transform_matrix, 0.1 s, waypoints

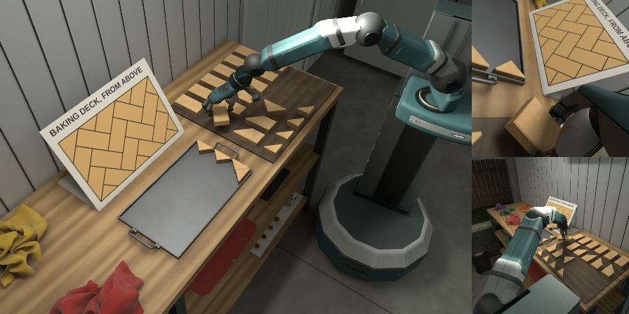R 397 -665 71, -12 -10 -99, 62 -78 0, 47, tips 15 15 124, 21 77 125, 4 77 125. Base. Camera 1367 -126 1114, -59 -28 -76, -46 89 3
matrix: 0.772 0.623 -0.125 0.397 0.614 -0.782 -0.103 -0.665 -0.162 0.003 -0.987 0.071; gripper: 0.047; thumb: 0.015 0.015 0.124; index: 0.021 0.077 0.125; middle: 0.004 0.077 0.125
base: 0.000 0.000 0.000

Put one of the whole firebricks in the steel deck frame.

matrix: 0.773 0.623 -0.124 0.390 0.614 -0.783 -0.100 -0.649 -0.159 0.001 -0.987 0.072; gripper: 0.032; thumb: 0.017 0.039 0.119; index: 0.021 0.062 0.122; middle: 0.004 0.068 0.123
base: -0.001 0.000 0.000
